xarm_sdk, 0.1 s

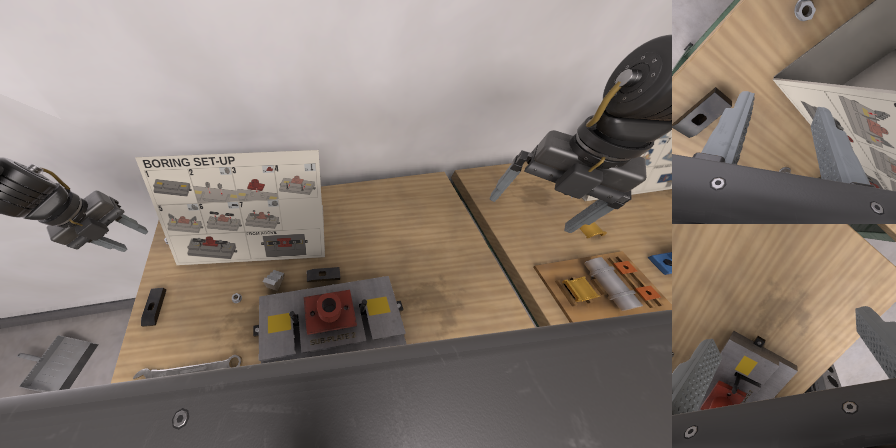R 334 -372 313, 0 0 -100, -64 -77 0, 110. L 470 441 146, 11 -19 -98, 61 -76 22, 48. Base. Camera 120 -8 643, 55 -7 -83, -12 -99 0
right.set_servo_cartesian([334.2, -372.4, 313.3, -179.9, -0.2, -40.0])
right.set_gripper_position(850)
left.set_servo_cartesian([469.9, 440.5, 145.8, 167.4, 1.9, 38.2])
left.set_gripper_position(370)
base.move(0.0, 0.0, 0.0)

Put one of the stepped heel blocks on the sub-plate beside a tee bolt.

right.set_servo_cartesian([334.4, -372.7, 313.2, -179.9, -0.1, -40.0])
left.set_servo_cartesian([489.9, 466.8, 137.2, 169.3, 4.8, 47.9])
base.move(0.2, 0.0, 0.0)
